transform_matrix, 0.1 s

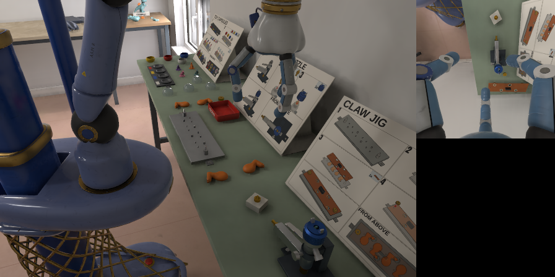R 464 -121 373, -1 1 -100, 98 -19 -2, 80, tips 0 -54 147, 39 22 146, -39 23 146. Base. Camera 391 -609 605, -6 83 -55, 100 7 -1
matrix: 0.187 0.982 -0.015 0.464 0.982 -0.186 0.008 -0.121 0.005 -0.016 -1.000 0.373; gripper: 0.080; thumb: 0.000 -0.054 0.147; index: 0.039 0.022 0.146; middle: -0.039 0.023 0.146
base: 0.000 0.000 0.000

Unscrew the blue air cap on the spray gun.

matrix: 0.584 0.811 -0.009 0.481 0.812 -0.584 0.007 -0.139 0.000 -0.011 -1.000 0.345; gripper: 0.064; thumb: 0.000 -0.046 0.147; index: 0.032 0.018 0.137; middle: -0.032 0.018 0.137
